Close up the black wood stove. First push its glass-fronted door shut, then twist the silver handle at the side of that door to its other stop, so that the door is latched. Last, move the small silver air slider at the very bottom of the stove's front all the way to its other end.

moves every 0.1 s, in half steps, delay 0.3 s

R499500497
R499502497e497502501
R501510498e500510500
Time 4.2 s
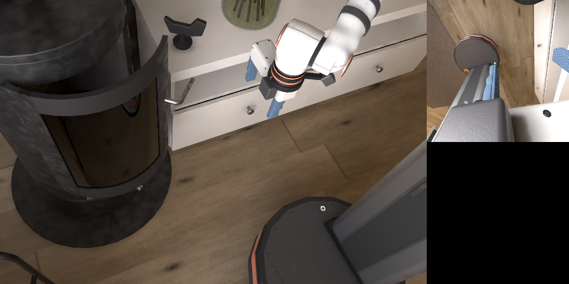C560 R548680369500600500460500592096e595599411

R501518498e500518500
R500524496e497524501
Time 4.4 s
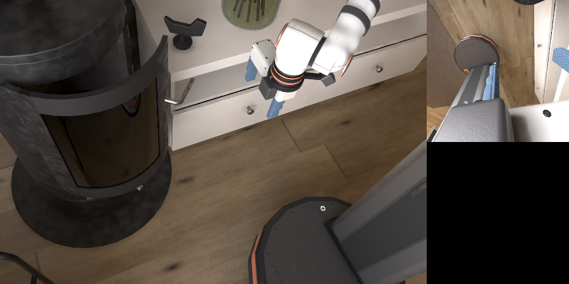C560 R548680369500600500460500592096e595599411

R500532496e497532501
R499540497e506546496
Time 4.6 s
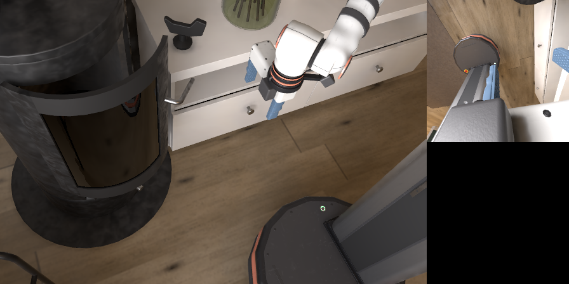C560 R548682369500600500460500592096e595601411

R499548497e522568484
R499550497e527574479
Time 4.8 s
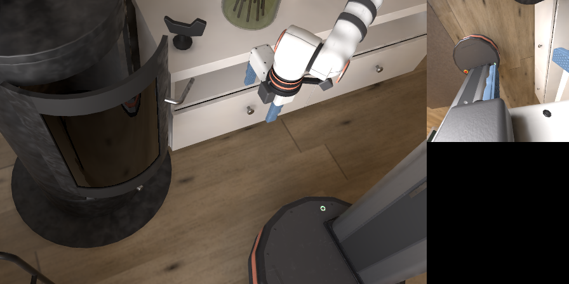C560 R548684369500600500460500592096e595603411

R502544496e514556489
R501538498e500540500
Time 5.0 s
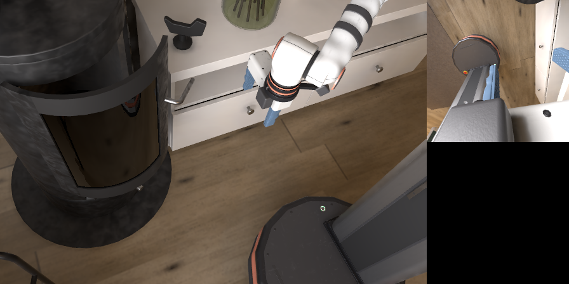C560 R548689369500600500460500592096e596608410

R499538497e497538501
R499540497e500540500
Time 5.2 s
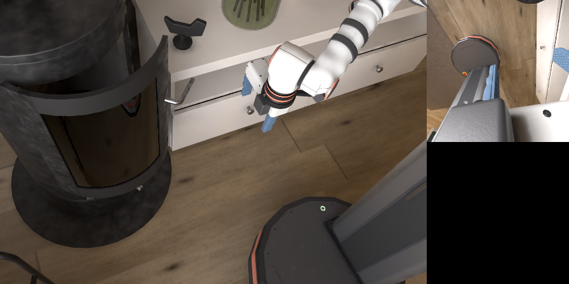C560 R548695369500600500460500592096e599616408

R499538497e497536503
R499536497e493530506
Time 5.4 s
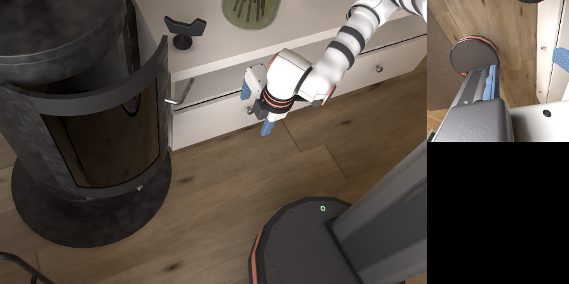C560 R548699369500600500460500591096e600621408

R499538497e497538501
R501538498e500538500
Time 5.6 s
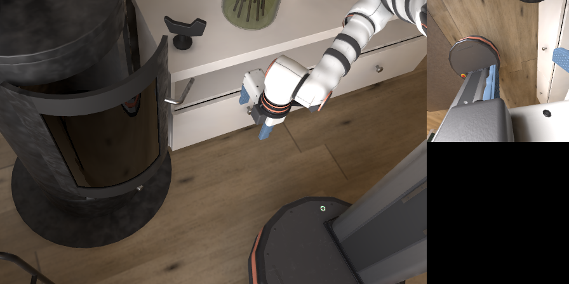C560 R548704369500600500460500592096e600626407

R501538498e500536500
R499536497e497536501
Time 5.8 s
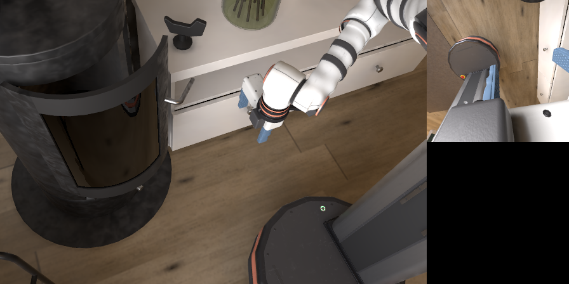C560 R548709369500600500460500592096e599632408

R499536497e497536501
R499536497e497536501
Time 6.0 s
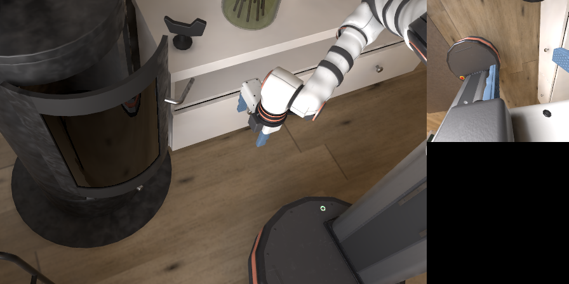C560 R548713369500600500460500592096e600636408

R501538498e499536502
R501538498e497536503
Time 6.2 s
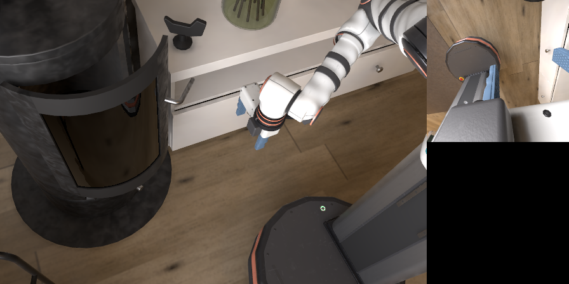C560 R548717369500600500460500592096e599640408

R499540497e500540500
R499538497e497536503
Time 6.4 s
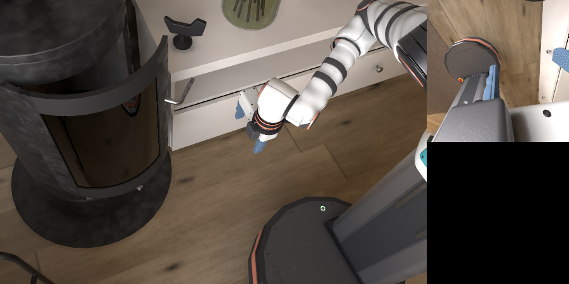C560 R548720369500600500460500592096e599642408

R501538498e497538501
R501540498e501542498
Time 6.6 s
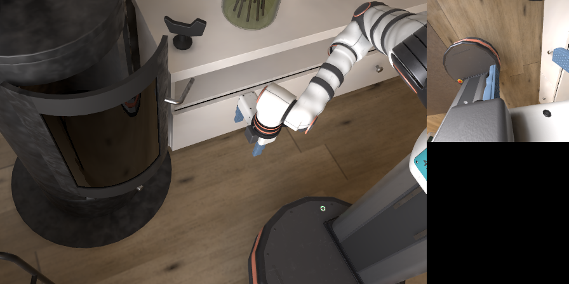C560 R548725369500600500460500592096e599646408

R499540497e500540500
R499538497e496536505
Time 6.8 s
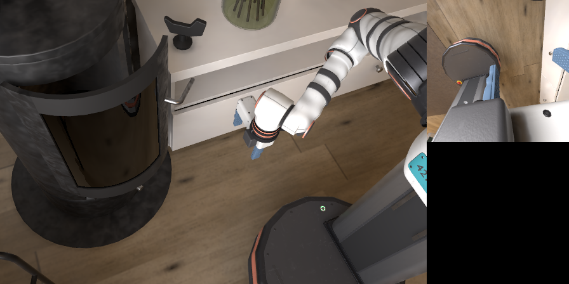C560 R548730369500600500460500592096e599653408

R501538498e497536503
R501538498e500538500
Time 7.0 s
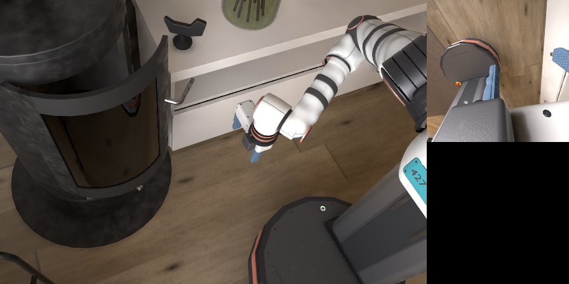C560 R548734369500600500460500592096e600656408

R499538497e497536501
R499538497e497536503
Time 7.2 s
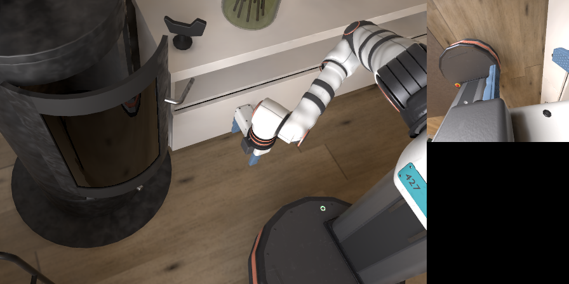C560 R548738369500600500460500592096e599660408

R501538498e497536503
R500536500e490528507
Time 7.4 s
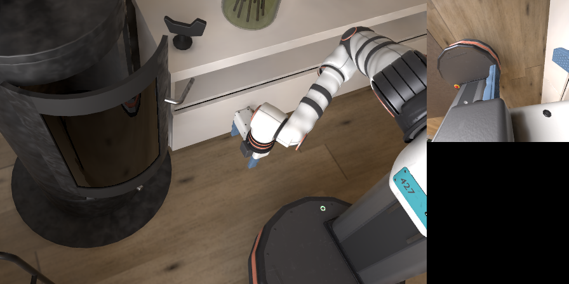C560 R548743369500600500460500592096e599666408

R498528499e474506519
R501520498e471496520
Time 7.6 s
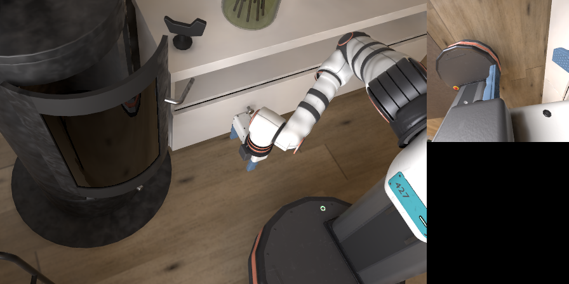C560 R548748368500600500460500592096e599670408

R501512498e485500509
Re497502501
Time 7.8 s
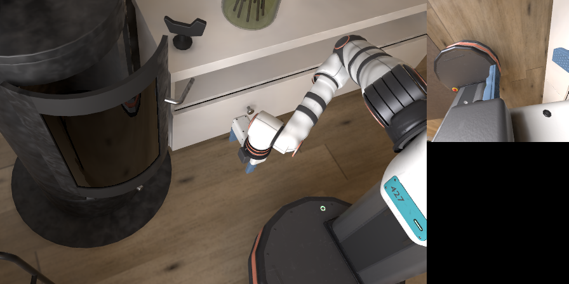C560 R548751369500600500460500592096e597672410

hold
hold
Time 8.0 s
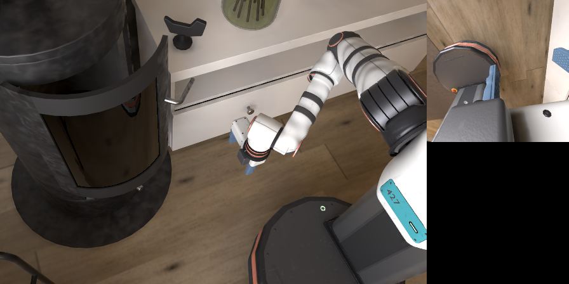C560 R548752369500600500460500592096e595671411

hold
R478498516511504509495
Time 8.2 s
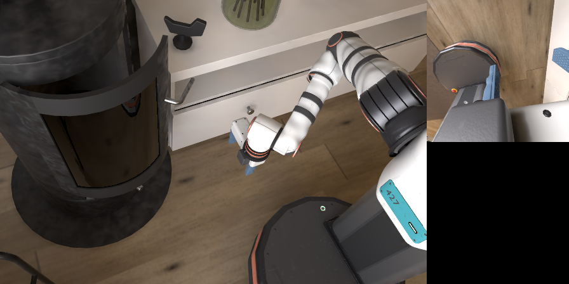C560 R548752369500600500460500592096e595671411

R453494536522508520490
R446490539526508525500
R446488539526510525495
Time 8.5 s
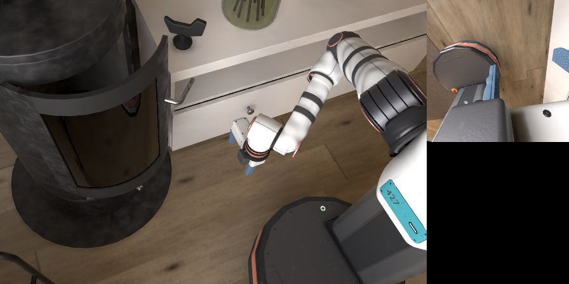C560 R548752369499600501460498592096e596674410

R448486538526512525500
R450486539526512525495
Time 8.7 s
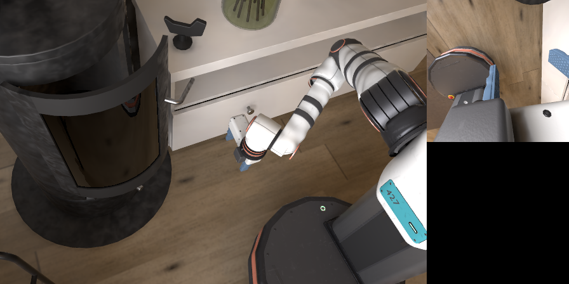C560 R542751374490599510464487592086e600680406

R453482536527514523500
R454480535528514521495
